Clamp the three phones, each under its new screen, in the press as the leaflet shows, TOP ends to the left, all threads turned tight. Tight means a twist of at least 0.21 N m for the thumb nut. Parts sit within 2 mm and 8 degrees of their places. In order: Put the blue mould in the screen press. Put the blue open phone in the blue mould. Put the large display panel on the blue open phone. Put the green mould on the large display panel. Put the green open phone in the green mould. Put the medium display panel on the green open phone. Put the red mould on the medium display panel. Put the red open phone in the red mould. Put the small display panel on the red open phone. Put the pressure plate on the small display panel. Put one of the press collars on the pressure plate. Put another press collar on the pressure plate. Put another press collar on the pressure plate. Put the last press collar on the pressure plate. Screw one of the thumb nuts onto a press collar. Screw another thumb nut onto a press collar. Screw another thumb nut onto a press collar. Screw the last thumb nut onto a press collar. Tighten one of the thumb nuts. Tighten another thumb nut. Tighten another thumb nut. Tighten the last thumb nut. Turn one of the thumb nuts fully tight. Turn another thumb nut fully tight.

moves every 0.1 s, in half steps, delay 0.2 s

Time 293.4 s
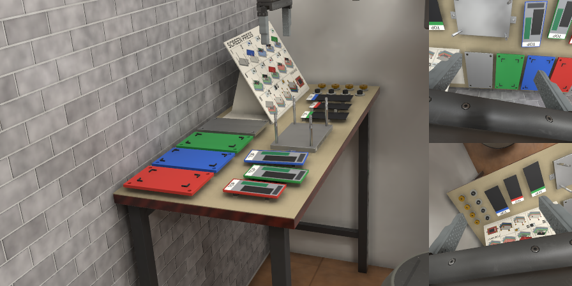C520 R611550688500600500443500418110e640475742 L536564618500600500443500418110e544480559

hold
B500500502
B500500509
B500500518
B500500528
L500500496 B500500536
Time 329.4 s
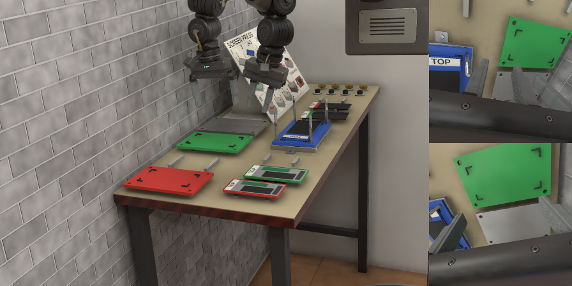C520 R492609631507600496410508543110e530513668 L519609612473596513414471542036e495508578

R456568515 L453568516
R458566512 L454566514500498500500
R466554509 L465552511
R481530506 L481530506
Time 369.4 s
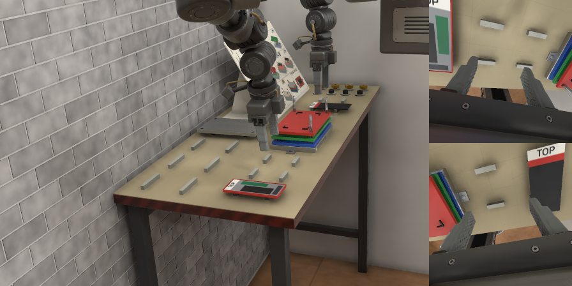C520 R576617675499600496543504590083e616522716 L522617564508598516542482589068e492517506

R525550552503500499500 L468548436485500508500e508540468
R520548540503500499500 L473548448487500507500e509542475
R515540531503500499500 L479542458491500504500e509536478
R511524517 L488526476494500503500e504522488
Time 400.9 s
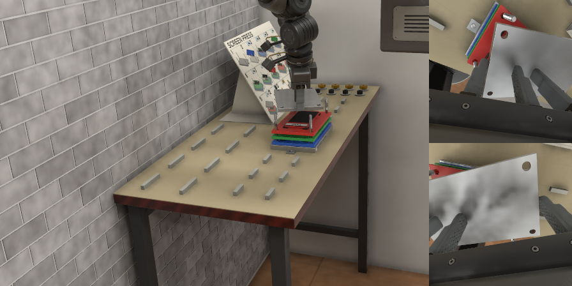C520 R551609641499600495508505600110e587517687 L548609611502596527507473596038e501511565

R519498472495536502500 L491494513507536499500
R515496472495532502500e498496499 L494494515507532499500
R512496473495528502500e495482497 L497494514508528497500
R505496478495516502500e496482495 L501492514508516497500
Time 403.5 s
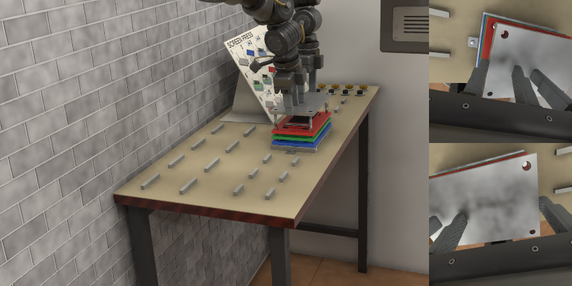C520 R558611637497600496542505590110e588518688 L544611610511596526541472587037e497515556

L509492514
hold
hold
hold
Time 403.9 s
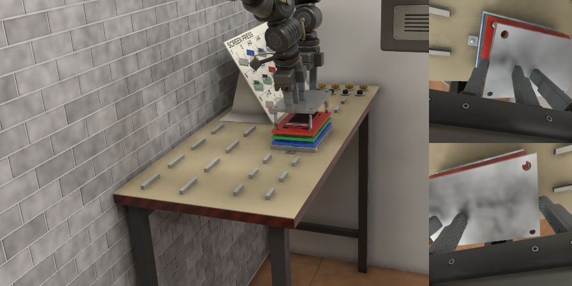C520 R558610637497600496542505590110e588517688 L544610610511596525541472587038e497512556

hold
R494496486 L509496514
R492500485495498504500 L509498514505498498500
R492504485 L506502514
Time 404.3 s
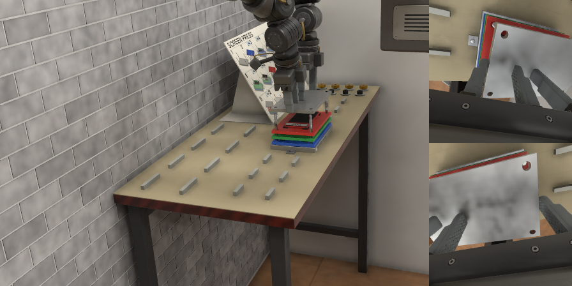C520 R558610637497600496542505590110e588517688 L544609610511596525541472587038e497512556

R494506486 L508504515
R494508486 L509506514
R495508484 L509504514
L509500514
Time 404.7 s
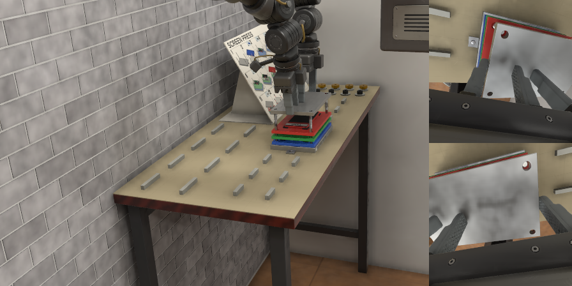C520 R558611637496600496542506591110e588518688 L544611610510596525541473587038e497514556

hold
L509494514
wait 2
R494510486 L509508514
R494522486 L509522514
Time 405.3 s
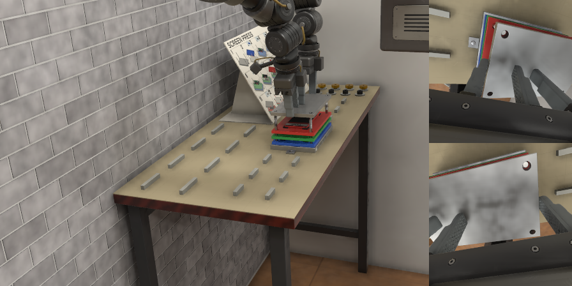C520 R558613637496600496542506591110e588519688 L544612610510596525541473587038e497515557

R495530484 L509530514
R493530483 L507528513
R495524484 L507520513
R494514486 L508512515
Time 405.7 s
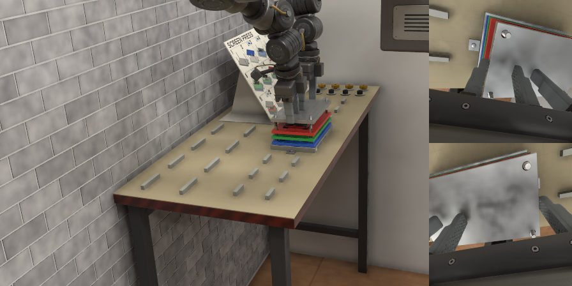C520 R558618637496600496542506591110e588523688 L544618610510596525541473587037e497519557

hold
L509496514
L507494513507500499500
hold
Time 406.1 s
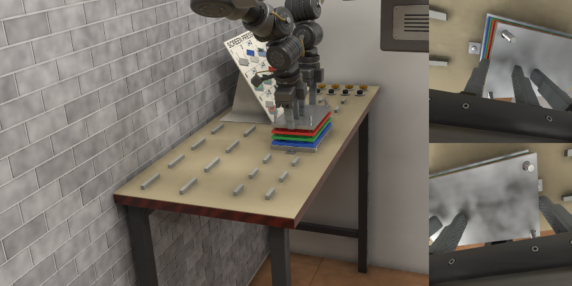C520 R558621637496600496542506591110e588526687 L544621610510596525540473587037e497523557

hold
R499496493 L504494505
R504496502 L500494496
R503496504 L500494496
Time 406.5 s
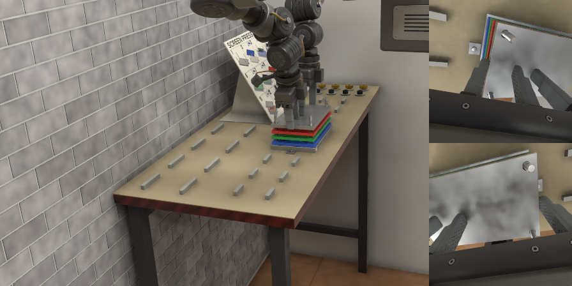C520 R558621637496600495542506591110e588526687 L544621610510596526541473587037e497523556

R503498504
hold
hold
hold
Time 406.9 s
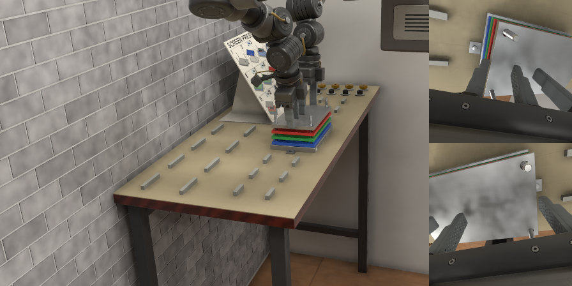C520 R558621638495600494542508591110e590526689 L544620609510595528540470586035e496523554

R500474500 L498486499
R502448501500498500500 L498470499500500500503
R509436514500494500500 L500454500e498456504
R523442533500490500488 L502450496498496499500
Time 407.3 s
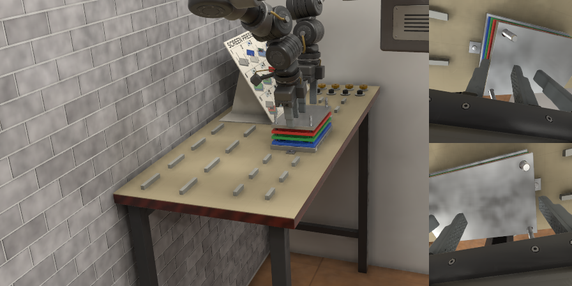C520 R558617638495600493541508591110e590525689 L543619610511595528540470586035e496522554

R546464567501480498500e555460554 L493452487496482500500
R565488595501472498479e581472570 L484460478495468502500
R576504610501468498500 L477478470492456503500
R578506613503466499487 L474492464490446502500
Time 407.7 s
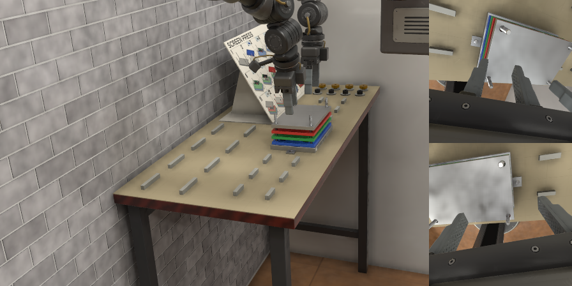C520 R565608647496600494531507595100e596516696 L542609608508596528533471590038e496513553

R576504610503466499500 L473500461488444501500
R577504611504466497491 L473502457489442499506
R576504610504466497500e610488544 L471500456490442497500e499482493
R576504610503464499491e611490534 L472500458490444497500
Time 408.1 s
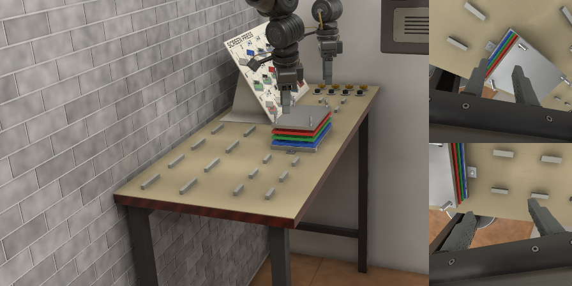C520 R581609671498600494508506600073e618514711 L537607600498598522497478598038e496508553

R574508609503464499500e608494527 L474500459490444497500
R574514609504466500492e601500519 L475502457490442497500
R569522602504468500500 L476498460491442495500
R567536596503468499492 L476502456492442494500
